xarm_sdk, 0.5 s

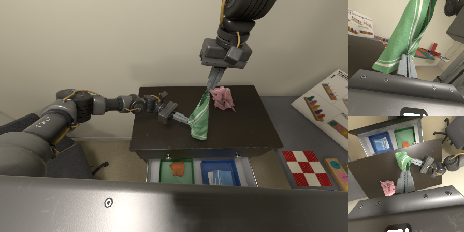R 430 -100 760, -9 11 -99, -5 99 11, 1. L 441 -40 523, -47 -88 5, -86 47 19, 2. Base. Camera 120 3 1051, 54 2 -84, 4 -100 0
right.set_servo_cartesian([429.6, -100.5, 759.6, 173.5, -5.1, -176.4])
right.set_gripper_position(10)
left.set_servo_cartesian([440.7, -40.1, 523.4, 74.3, -78.9, -12.5])
left.set_gripper_position(13)
base.move(0.0, 0.0, 0.0)

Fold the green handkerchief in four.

right.set_servo_cartesian([424.7, -98.4, 744.2, 172.7, -10.3, -190.5])
right.set_gripper_position(2)
left.set_servo_cartesian([431.4, -10.0, 544.3, 123.2, -74.8, -57.8])
left.set_gripper_position(0)
base.move(0.2, 0.0, 0.0)
